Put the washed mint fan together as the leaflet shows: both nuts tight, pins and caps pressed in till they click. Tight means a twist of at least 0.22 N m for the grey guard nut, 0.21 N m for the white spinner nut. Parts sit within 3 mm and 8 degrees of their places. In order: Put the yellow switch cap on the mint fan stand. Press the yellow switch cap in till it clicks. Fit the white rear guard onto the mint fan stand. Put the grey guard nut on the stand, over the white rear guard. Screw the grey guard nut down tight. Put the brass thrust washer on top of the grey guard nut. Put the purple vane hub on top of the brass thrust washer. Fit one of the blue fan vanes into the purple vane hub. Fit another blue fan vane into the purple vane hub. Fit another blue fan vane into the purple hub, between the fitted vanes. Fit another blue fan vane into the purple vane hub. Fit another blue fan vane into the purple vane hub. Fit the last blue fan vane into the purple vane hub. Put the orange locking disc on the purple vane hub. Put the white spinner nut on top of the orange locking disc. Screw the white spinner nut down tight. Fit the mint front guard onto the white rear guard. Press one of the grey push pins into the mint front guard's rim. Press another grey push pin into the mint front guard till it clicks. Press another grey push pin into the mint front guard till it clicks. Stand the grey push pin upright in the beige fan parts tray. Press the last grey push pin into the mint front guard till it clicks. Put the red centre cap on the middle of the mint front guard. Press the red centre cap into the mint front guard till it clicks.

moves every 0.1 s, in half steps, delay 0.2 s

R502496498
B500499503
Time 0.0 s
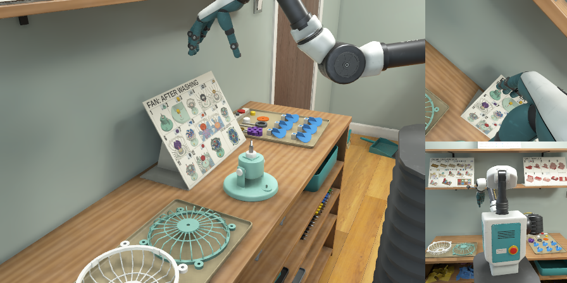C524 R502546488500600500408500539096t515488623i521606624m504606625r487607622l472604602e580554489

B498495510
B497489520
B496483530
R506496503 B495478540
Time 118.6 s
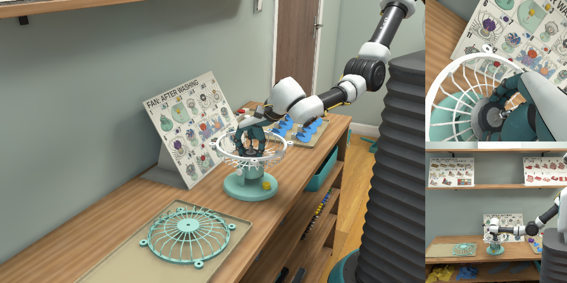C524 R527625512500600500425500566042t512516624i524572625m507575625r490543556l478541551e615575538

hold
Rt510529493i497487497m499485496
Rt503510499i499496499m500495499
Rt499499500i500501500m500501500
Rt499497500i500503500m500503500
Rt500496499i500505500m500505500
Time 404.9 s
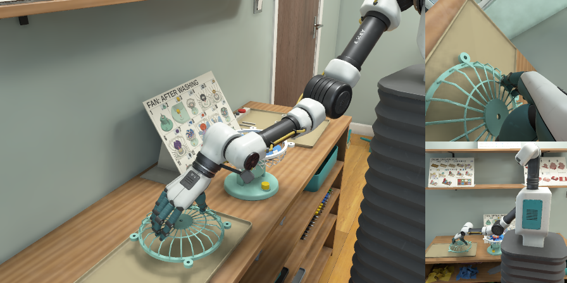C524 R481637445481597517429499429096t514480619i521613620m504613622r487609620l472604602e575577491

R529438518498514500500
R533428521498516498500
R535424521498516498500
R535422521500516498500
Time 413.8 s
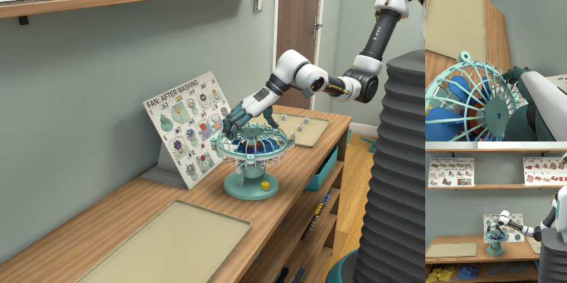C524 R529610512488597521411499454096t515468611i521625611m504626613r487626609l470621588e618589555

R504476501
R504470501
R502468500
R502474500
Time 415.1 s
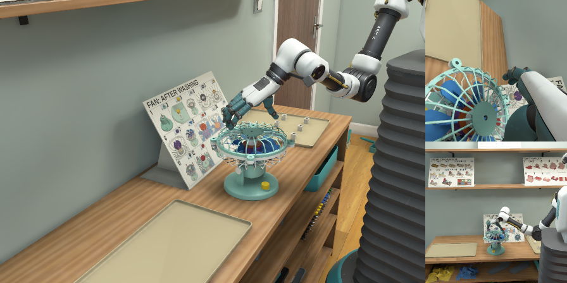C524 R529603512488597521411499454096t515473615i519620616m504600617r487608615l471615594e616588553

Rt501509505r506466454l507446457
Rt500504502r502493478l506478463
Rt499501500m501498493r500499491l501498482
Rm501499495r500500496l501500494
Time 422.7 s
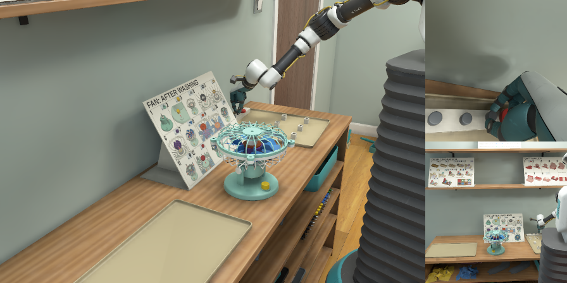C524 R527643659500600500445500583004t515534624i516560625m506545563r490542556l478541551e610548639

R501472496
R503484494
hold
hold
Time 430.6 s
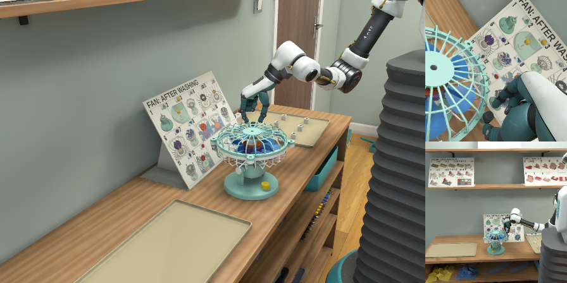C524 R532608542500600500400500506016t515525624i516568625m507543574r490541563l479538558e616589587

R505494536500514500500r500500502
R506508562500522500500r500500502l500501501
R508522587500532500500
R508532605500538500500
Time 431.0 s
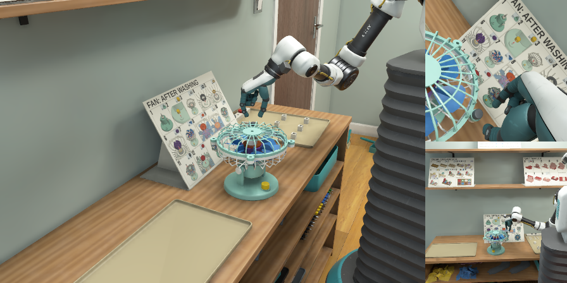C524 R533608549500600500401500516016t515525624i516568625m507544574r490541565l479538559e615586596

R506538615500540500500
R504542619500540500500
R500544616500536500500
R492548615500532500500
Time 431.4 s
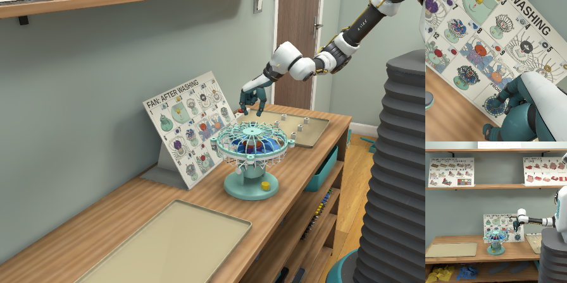C524 R534616573500600500409500542016t515525624i516568625m507544574r490541566l479539560e614574620

R486550613500526500500
R482550613500522500500
R481546612500518500500
R480542616502516500500
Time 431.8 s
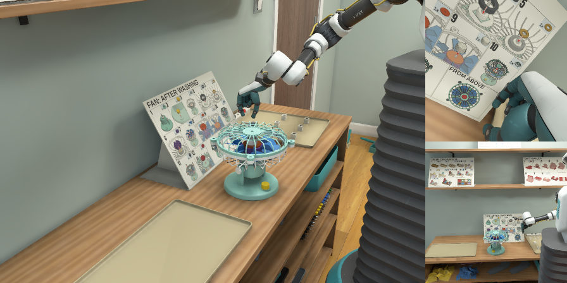C524 R532627597500600499419500559016t515525624i516568625m507544574r490541566l479539560e611555635

R479534620502512500500
R481524623
R481514623500502500500
R482506617
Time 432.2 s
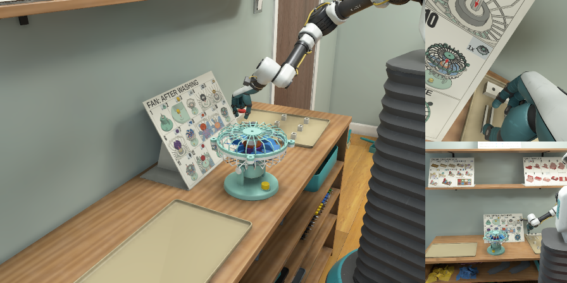C524 R527635623500600500425500566016t515525624i516568625m507544574r490541566l479539560e607543639

R484504605
R488502585
R492500564
R497498538
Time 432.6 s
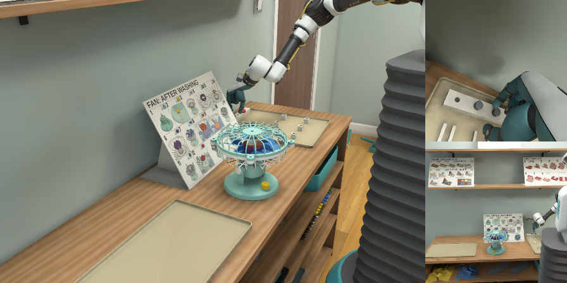C524 R524638645500600499425501566016t515525624i516568625m507544574r490541566l479539560e606538641

hold
R502494500
hold
hold
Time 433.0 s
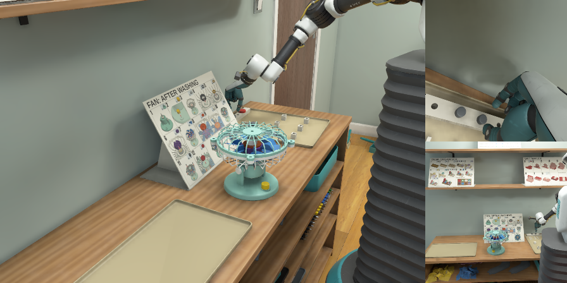C524 R523638650500600499425500566016t515525624i516568625m507544574r490541566l479539560e607540641

hold
hold
R503494496
hold
R503492496
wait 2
R502510498
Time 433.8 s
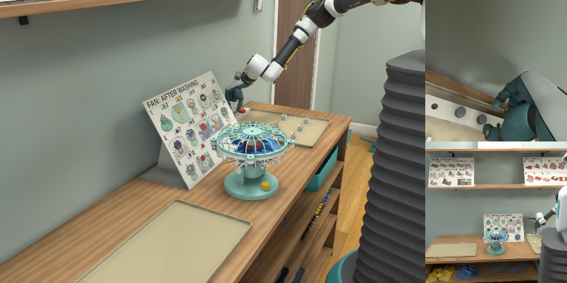C524 R523638650500600499425500566016t515525624i516568625m507544574r490541566l479539560e607539641

R502526498
R504530499
R503524496502500500500
R503518496
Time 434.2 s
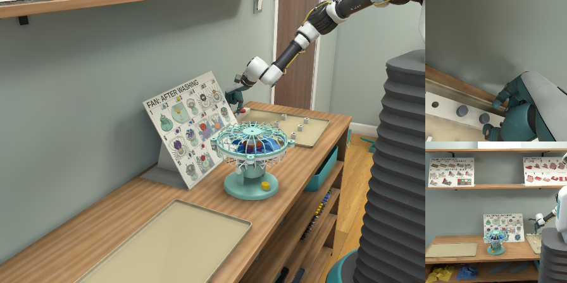C524 R523643651500600499425500566016t515525624i516568625m507544574r490541566l479539560e610549639

R501514496
hold
hold
hold
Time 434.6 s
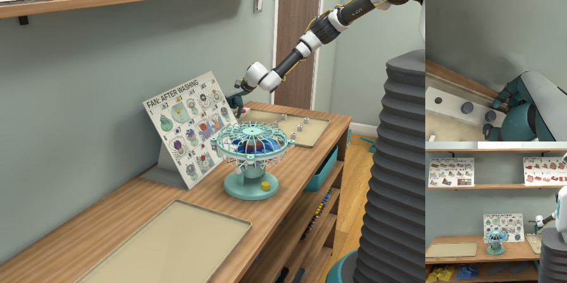C524 R523646650500600500425500566016t515525624i516568625m507544574r490541566l479539560e612555636

Rt500504500i500496500
R503496496
Rt500504500i500495500
Rt500504500i500495500
Ri500495500
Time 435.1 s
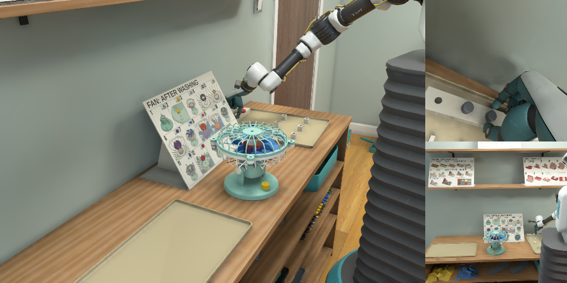C524 R523646650500600500425500566011t515529624i516565625m507544574r490541566l479539560e612555636

Rt500503500i500495500
Rt500504500i501495500
Rt500502500i500497499
Rt500506498i501493497m500500499r500500499l500500499
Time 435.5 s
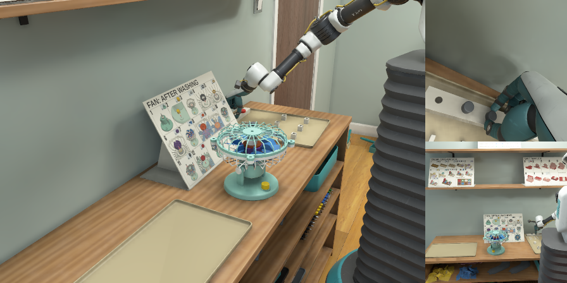C524 R523646650500600500425500566005t515532625i516560626m507544574r490541566l479539560e612555636

Rt501510497i502489496m500500497r500500497l501500497
Rt501511496i502489496
Rt501511497m500500497r500500497l501501497
Rm500500497r500500497
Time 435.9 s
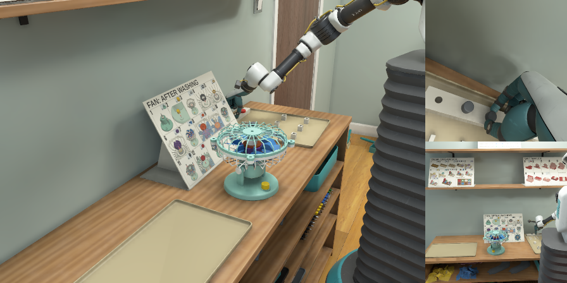C524 R523647650500600500425500566004t515533624i516559625m507544571r490541563l479539557e612555636

Rm500500497l500500498
Rm500500497r500500497l500500498
hold
R500490498m500500497r499501497l500501498
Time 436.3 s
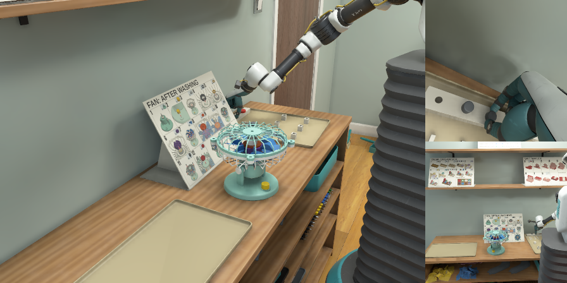C524 R523647650500600500425500566004t515532624i516559625m507544568r490541560l479540555e612555636

R500482498
R500476498m500500497l500501498
R502474498
R502470498t501511497m500501498r500501499
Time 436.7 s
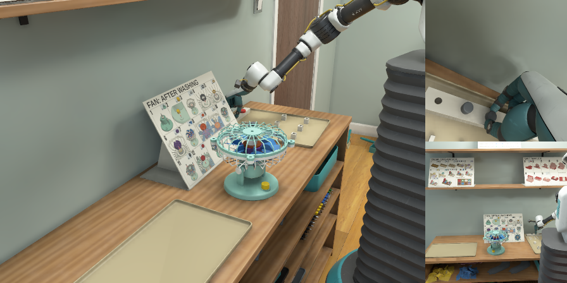C524 R523645650500600500425500566004t515532624i516559625m507544565r490541557l478541553e611552637

R502462498
R503464496
hold
hold
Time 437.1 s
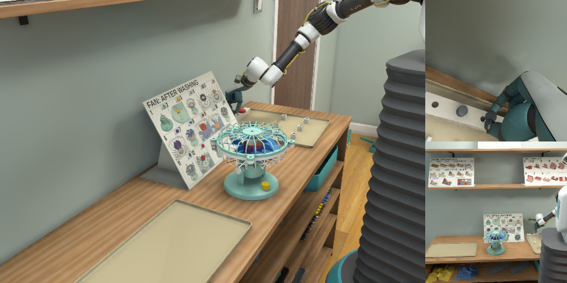C524 R523639651500600500425499566004t515532624i516559625m507545563r490542556l478541551e607541640

hold
hold
R506490477500504500500
R509484451500508500500
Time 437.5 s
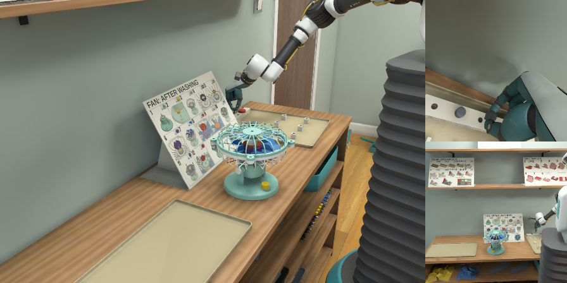C524 R523638650500600500425500566005t515532624i516559625m507545563r490542556l478541551e607540641

R513478423500510500500
R518476408500512498500
R520474394500514498500
R521472388500516500500
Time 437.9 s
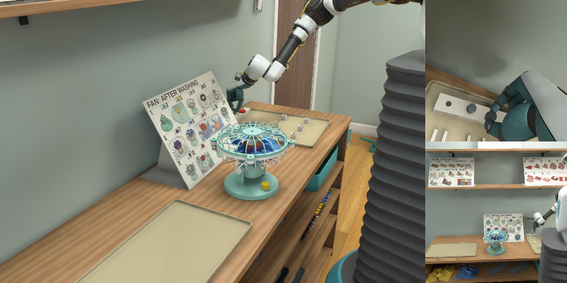C524 R525635637500600500430500571004t515532624i516559625m507545563r490542556l478541551e604536640

R520472386500516500500
R518468387500512500500
R511460388500504498500
R502452393500498498500
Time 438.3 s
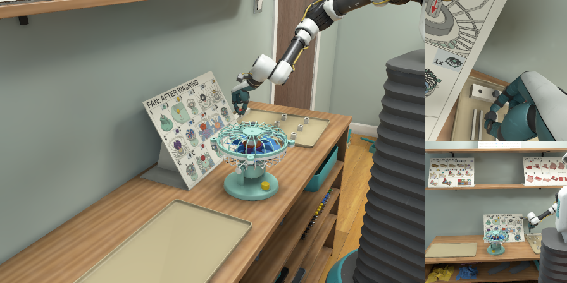C524 R528631616500600500437500578005t515532624i516559625m507545563r490542556l478541551e608550636

R495444397500490500500
R490438402500484500500
R485430406500478500500
R483428407500476500500
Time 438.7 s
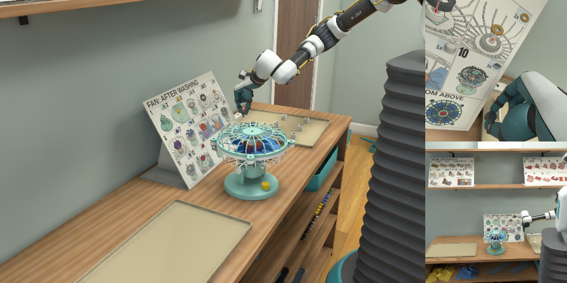C524 R528619592500600500433500574005t515532624i516559625m507545563r490542556l478541551e608565625

R484430405500474500500
R486436404500474500500
R487444398500476500500
R490452392500476500500
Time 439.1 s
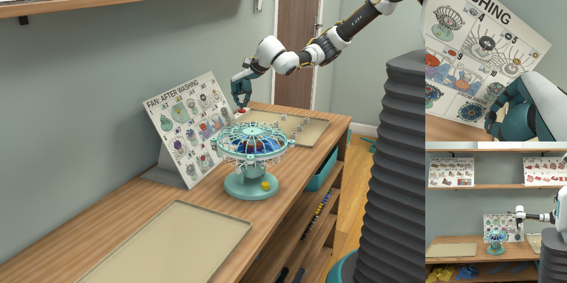C524 R524606575500600500422500563005t515532624i516559625m507545563r490542556l478541551e604575608

R495462387500478500500
R497470385500478500500
R500480384500480500500
R502486384500482502500t502512496i501490497r500501499l500501499
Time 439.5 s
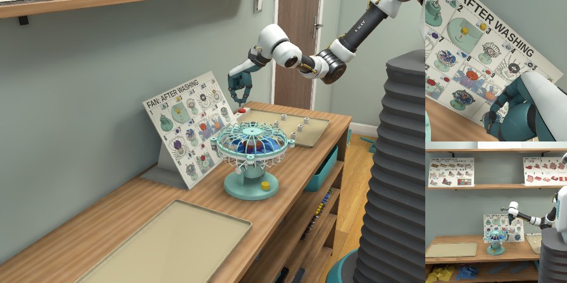C524 R522597550501600500412501548005t515532624i516559625m507545563r490542556l478541551e603583579

R506492385500484502500
R508496383500484500500
R510500386500486500500
R510502386500486502500t501510497i502488496
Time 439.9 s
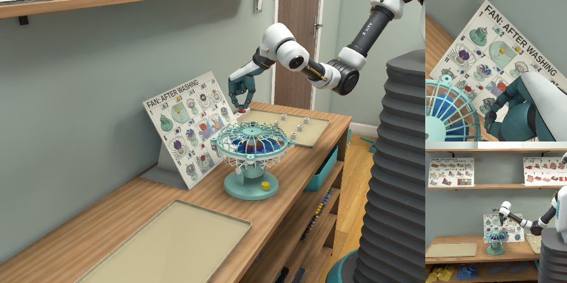C524 R522595525501600500407501536004t516534624i516560626m507545563r490543556l478542551e606582554

R510506384500486502500
R509510388500486502500
R510514396498488500500
R509518410498490500500
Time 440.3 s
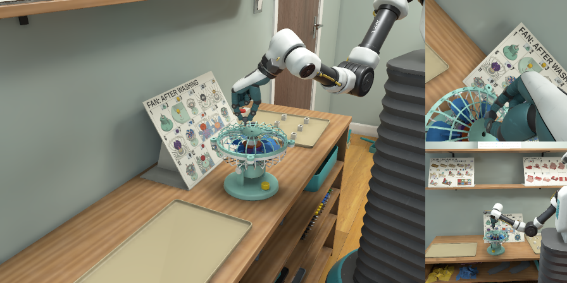C524 R523597504500600501404500528004t516534624i516560626m507545563r490543556l478542551e610577536

R507522434498492502500
R506526458500494502500
R504530480
R503530494t499510497
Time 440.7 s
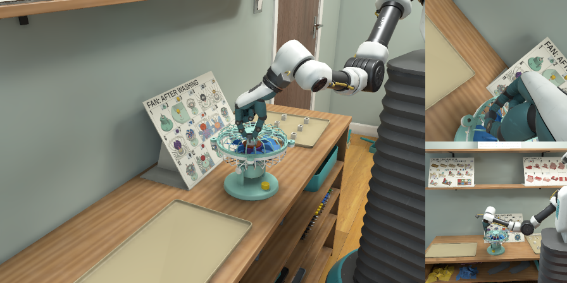C524 R524602486500600501402500521004t516534624i516560625m507545563r490543556l478542551e611572528

R502518500
R504504501
hold
hold
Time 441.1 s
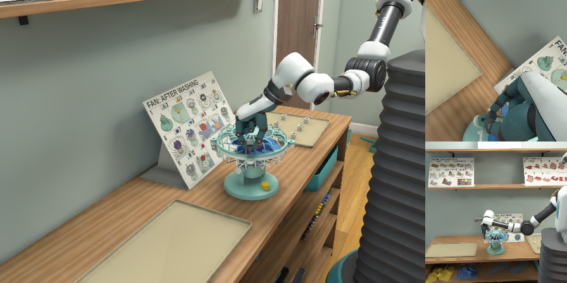C524 R524607485500600500402500520004t515534624i516560625m507545563r490543556l478542551e611572528

R502496500
hold
R502498502
R502498502
hold
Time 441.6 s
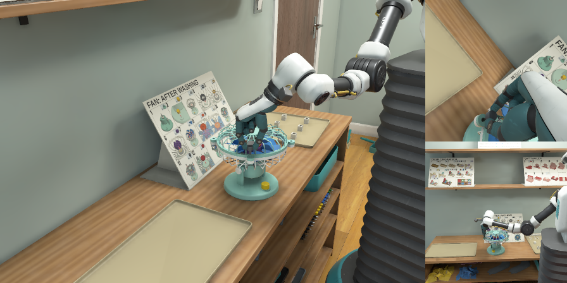C524 R524607485500600500402500520004t515534624i516560625m507545563r490543556l478542551e612573528

hold
hold
R504498499
R507500497
R507504497
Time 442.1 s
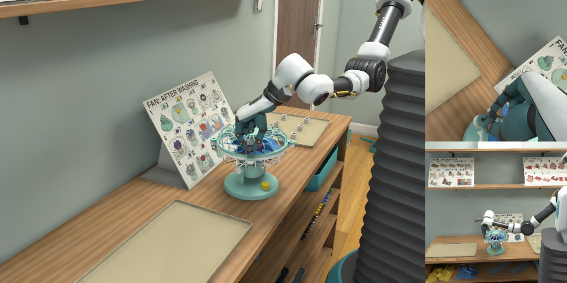C524 R524607485500600500402500520004t515534624i516560625m507545563r490543556l478542551e611573528

R504506499
R504506501
R502506500
R502502500
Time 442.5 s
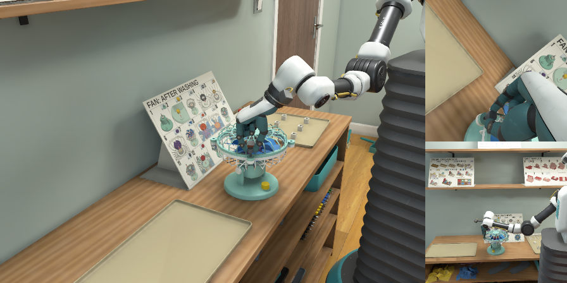C524 R524609485500600500402500520004t515534624i516560625m507545563r490543556l478542551e612573528

hold
hold
hold
hold
